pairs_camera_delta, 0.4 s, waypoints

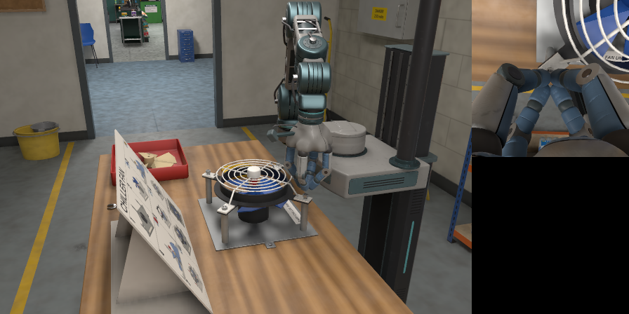R 176 62 1032, 1 92 39, 45 -35 82, 6, tips 0 -12 157, 13 0 158, 0 13 158, -13 0 158. Base. Camera 597, -1 -92 -38

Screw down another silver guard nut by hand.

position x=+0 y=+15 z=+6 rotation rx=-0.8 ry=-10.1 rz=-4.1 grip=-2 thumb thumb_x=+0 thumb_y=+0 thumb_z=-1 index index_x=+0 index_y=+0 index_z=-1 middle middle_x=+0 middle_y=-1 middle_z=+0 ring ring_x=+1 ring_y=+0 ring_z=+0 | base forward=+0 left=+0 turn_left=+0.0
